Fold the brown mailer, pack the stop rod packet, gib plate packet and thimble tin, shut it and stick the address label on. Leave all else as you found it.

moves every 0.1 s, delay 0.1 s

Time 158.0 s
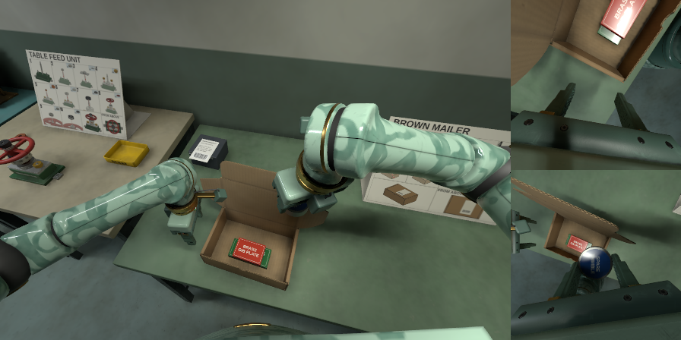C550 R519595306492597523594499535054e589568302 L462638314500600500496500400069e402586274

R471542490500495501500
R473544495500495501500
R475546501500495501500
R477547507500495500500
R479547513500495500500
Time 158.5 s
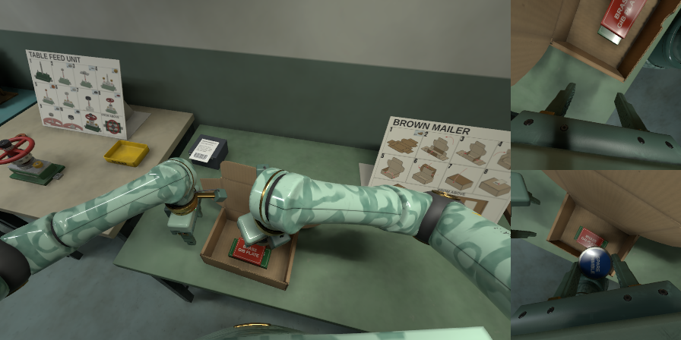C550 R505619303490597521590499544054e577590291 L462638314500600500496500400069e402586274

R482546516501495501500e486528473
R489545511501497501500e492523475
R497545505
R500542501
R501538501
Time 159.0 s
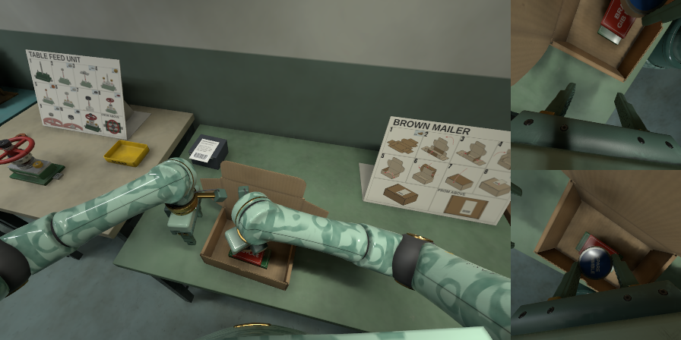C550 R498644308490597521587499549054e574600280 L462638314500600500496500400069e402586274

R501530501
R501521500500500500512
R502510500
R501503500
hold
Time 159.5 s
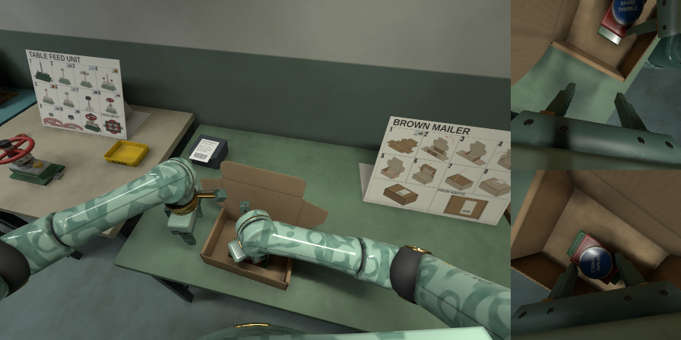C550 R498656308489597521587499549066e574602277 L462638314500600500496500400069e402586274

hold
hold
R501479498
R500458495501498500497 L500496500500500500496
R492452491505492499500 L501480500500500499500
R483455488508486497494 L501462501500500498495
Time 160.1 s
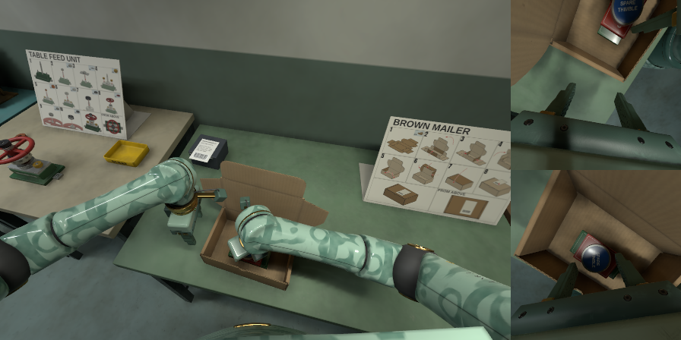C550 R498645307489597522586498551063e573600279 L462636314500600499496499400065e401584275

R478455489511481496500 L500453503500500497500
R479455493513478496497 L498452506500499496495
R484453499513476496500 L496454511500499495500
R489452505513476496500 L493457517500500495495e493477510
R493451512513477497500 L489464525499500495500e496482508
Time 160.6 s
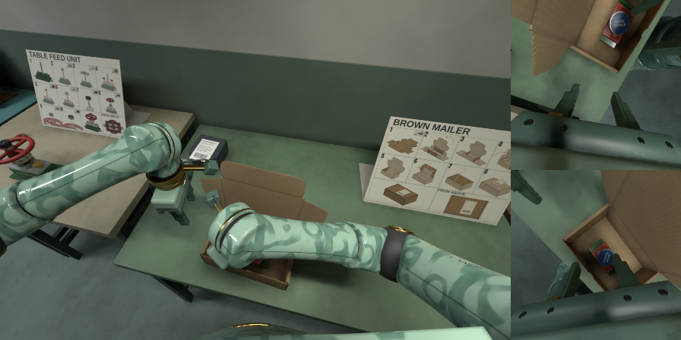C550 R488620303484591537560479577056e564594289 L461612318507600500497501400051e396571282

R498452518512479497500 L485473532499499495500
R503455522511480497500 L482485537500499495500
R506456525511481497500 L480495540500500495500
R509457528511482497500 L480506540500500496500
R511459530510484497500 L480513540501499496500
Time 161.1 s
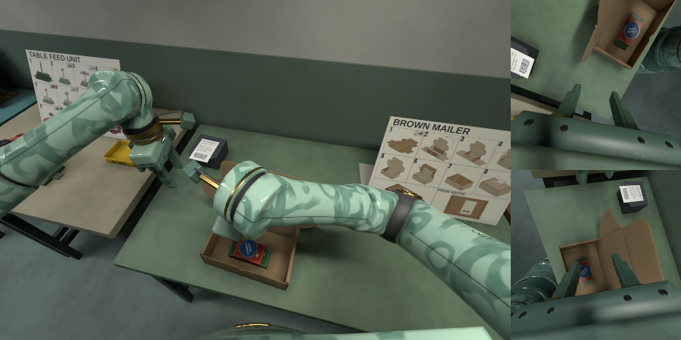C550 R489595314472583548526458587056e569581300 L451603336517599499497500400050e398567285

R512461531509485497500 L480519538501499497500
R512465529508486498500 L482520534501500498500e518510507
R508479518505492499500 L489513521501500499500e513507505
R504492506 Le505504501
L499501500
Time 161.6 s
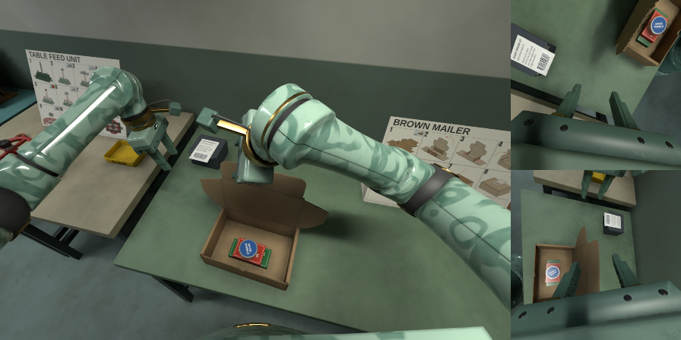C550 R494579327464578552505447584056e575574303 L443610352521598500498500400050e404571288

R500499499500500500500
R500500500
R500500500
hold
hold
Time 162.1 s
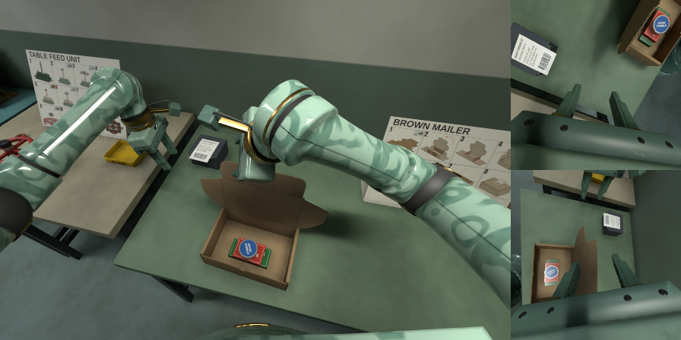C550 R494579327464578552505447584056e575574303 L443611352521598500498501400050e404571288

L500499499
R500500499 L501499499
hold
hold
hold
B499502497
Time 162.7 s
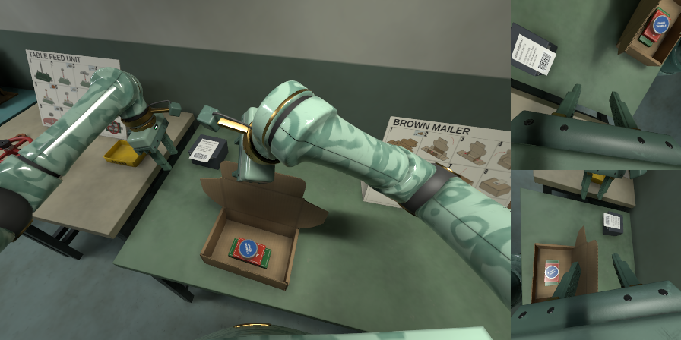C550 R494579327464578552505447584056e575574303 L443610352521598500498501400050e404571288

B496508489
B492516477
B488524464
B485530454
L499499499 B483535448
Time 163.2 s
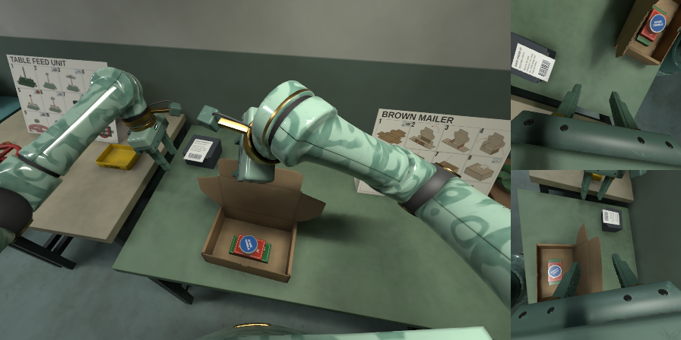C550 R494579327464578552505447584056e575574303 L443610352521598500498501400050e404571288

B482538445
B482539443
B483537445
B484534450
B486529458
